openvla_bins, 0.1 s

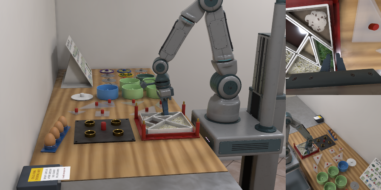R 106 78 1668, 12 94 32, -15 -30 94, 16. Base. Camera 609, 2 -95 -30

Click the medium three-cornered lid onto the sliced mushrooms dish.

128 119 127 128 128 128 64 128 128 128
